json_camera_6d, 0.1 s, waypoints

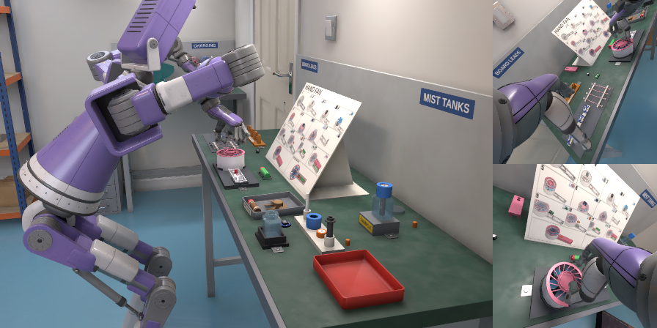R -47 -61 1472, 2 94 34, 95 9 -29, 22, tips 17 21 106, 17 72 107, 6 43 74, -10 40 66. L -191 -268 1791, 1 95 30, -93 -10 35, 96, tips 15 12 123, 21 -106 124, 4 -106 125, -13 -107 122. Base. Camera 480, -1 -95 -31
{"right": {"position": [-0.047, -0.061, 1.472], "rotation": [0.305, -0.332, 0.893, 0.952, 0.086, -0.293], "gripper": 0.022, "thumb": [0.017, 0.021, 0.106], "index": [0.017, 0.072, 0.107], "middle": [0.006, 0.043, 0.074], "ring": [-0.010, 0.040, 0.066]}, "left": {"position": [-0.191, -0.268, 1.791], "rotation": [-0.364, 0.289, -0.885, -0.931, -0.098, 0.351], "gripper": 0.096, "thumb": [0.015, 0.012, 0.123], "index": [0.021, -0.106, 0.124], "middle": [0.004, -0.106, 0.125], "ring": [-0.013, -0.107, 0.122]}, "base": [0.000, 0.000, 0.000]}

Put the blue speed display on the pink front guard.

{"right": {"position": [0.018, -0.042, 1.415], "rotation": [0.223, -0.316, 0.922, 0.975, 0.048, -0.219], "gripper": 0.014, "thumb": [0.016, 0.023, 0.107], "index": [0.017, 0.063, 0.107], "middle": [0.007, 0.043, 0.073], "ring": [-0.010, 0.040, 0.066]}, "left": {"position": [-0.191, -0.269, 1.790], "rotation": [-0.364, 0.289, -0.885, -0.931, -0.099, 0.350], "gripper": 0.096, "thumb": [0.015, 0.012, 0.123], "index": [0.021, -0.106, 0.124], "middle": [0.004, -0.106, 0.125], "ring": [-0.013, -0.107, 0.122]}, "base": [0.000, 0.000, 0.000]}
